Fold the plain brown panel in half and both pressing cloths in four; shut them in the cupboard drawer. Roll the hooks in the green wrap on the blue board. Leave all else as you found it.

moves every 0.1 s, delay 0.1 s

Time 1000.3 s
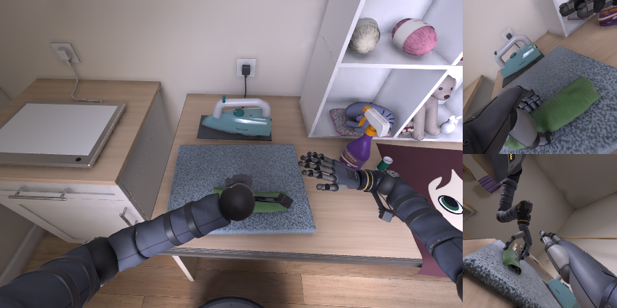C550 R556637335419556515443418497029t555604574i527643597m504654602r482645598l460622585e608604260 L509645327506600502495503400057t515489624i521417625m504417625r488417621l472415609e429616277 E500550

L500499500r500498500l500498500
hold
Lt500503500i500497500m500497500r500497500l500498500
hold
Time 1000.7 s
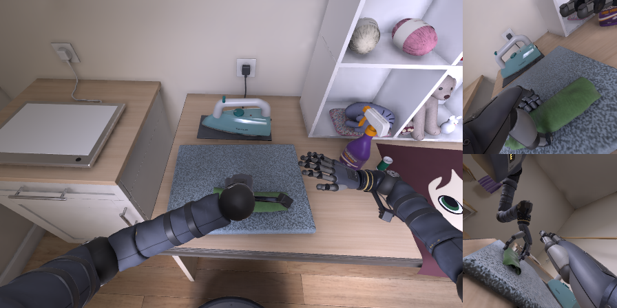C550 R556637335419556515443418497029t555604574i527643597m504654602r482645598l460622585e608604259 L509644327506600502495503400061t515491624i521415625m504415625r488415621l472412609e429616277 E500550

Lt500502500l501499500
hold
Lt500502500i500498500m500498500r500498500l500498499
hold
Lt500502500r500498500
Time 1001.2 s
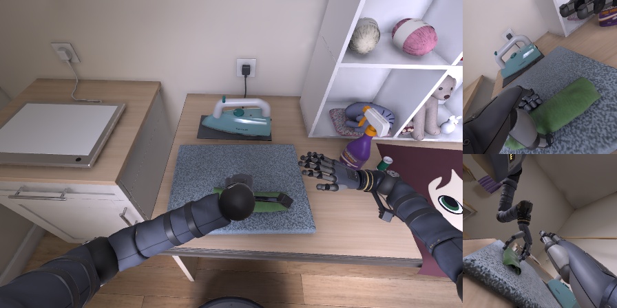C550 R556637335419556515443418497029t555604574i527643597m504654602r482645598l460622585e608604259 L509644327506600502495503400067t515494624i521412626m504412625r488411621l472410609e430616277 E500550

Ll501501501
L500498500t500502500i499498500m500498500r500498500l501500500
L500494500t500502500l500499500
L500489500t500503500i500497500m500497500r500497500l499496499
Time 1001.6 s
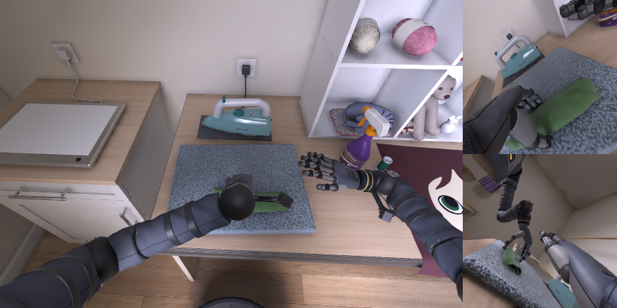C550 R556637335419556515443418497029t555604574i527643597m504654602r482645598l460622585e608604259 L509643327506600502495503400072t515496624i521410626m504410625r487409621l473409608e430616277 E500550

L500486500t500503500
L500485500t500504500i500497500m500497500r500497500l500497499
L500486500e502495508
L498486500t500503500i500497500m500497500r500497500l500497499
